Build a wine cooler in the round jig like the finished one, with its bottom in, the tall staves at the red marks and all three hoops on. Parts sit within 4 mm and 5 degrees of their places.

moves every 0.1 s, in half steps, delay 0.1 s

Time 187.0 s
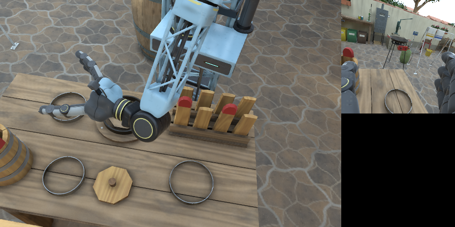C554 R438639370411507545543481588152t500408676i530590678m500590678r470590678e532537392

hold
B496500500
B487500500
B475500500
B463500500
B453500500
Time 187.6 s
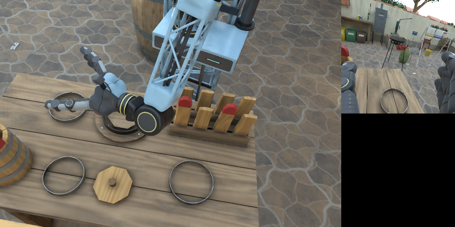C554 R442640379411507546544480588152t500408676i530590678m500590678r470590678e536537401

B446500501
B440500501
B437500500
B437500500
B439500500
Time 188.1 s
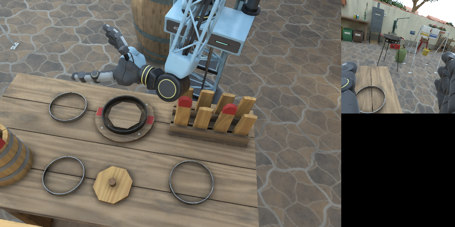C554 R455639409411507545543481588152t500408676i530590678m500590678r470590678e549537431

B444500501
B452500501
B462500500
B473500500
B486500500
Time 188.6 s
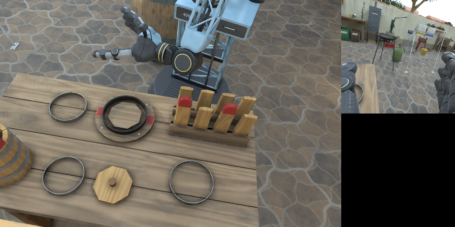C554 R464639431411507545543481588152t500408676i530590678m500590678r470590678e558537453

hold
hold
hold
hold
hold
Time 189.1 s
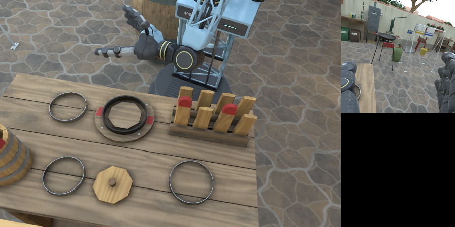C554 R464639432411507545543481588152t500408676i530590678m500590678r470590678e558537454

hold
Ri500502499r500502499
Ri500511495r500511495
Ri500517491r500517491
Ri500523487r500523487
Ri500521487r500521487
Ri500517487r500517487
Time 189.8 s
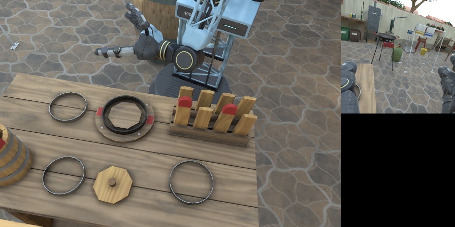C554 R464639432411507545543481588152t500407676i530611667m500590678r470611667e558537454

Ri500510492r500510492
hold
hold
hold
hold
Re499496492
